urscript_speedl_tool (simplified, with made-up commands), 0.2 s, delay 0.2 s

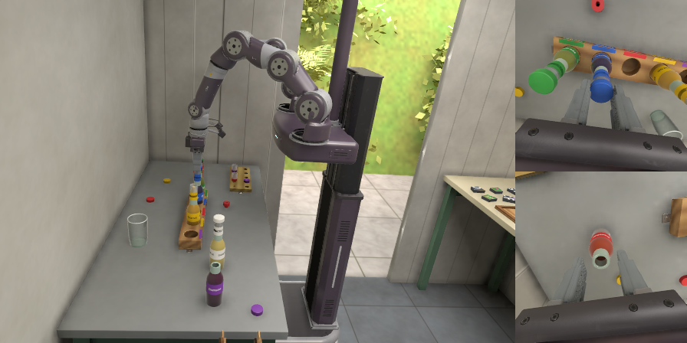R -217 601 1603, 1 100 0, 6 0 -100, 46. L -187 555 1323, -1 100 0, 6 0 -100, 31. Base. Camera 744, 3 39 92, 100 -8 0

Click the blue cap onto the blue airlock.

right: speedl(in_tool([-0.006, 0.000, 0.023, 0.00, 0.02, 0.00]), a=5)
right: rq_move(130)
left: speedl(in_tool([-0.007, -0.001, -0.027, 0.00, 0.00, 0.00]), a=5)
left: rq_move(197)
set_base([0.000, 0.000, 0.00])
